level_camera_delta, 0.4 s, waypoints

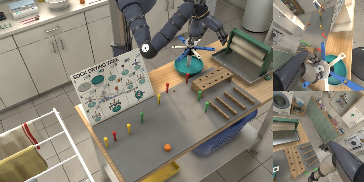R 342 750 1103, 0 100 0, 91 0 -40, 96, tips 15 -12 123, 21 106 124, 4 106 125, -13 107 122, -28 104 102. L 286 905 1318, 4 97 25, 21 -25 94, 20, tips 14 -29 124, 23 -63 125, 6 -64 125, -10 -43 56, -22 -42 51. Base. Camera 1984, -4 71 71, 100 5 0

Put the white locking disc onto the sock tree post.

Rt500500500i500500500r500500500 L500506500500500499486t501483495i499510497m500508497r500500500l500500500 B500500500
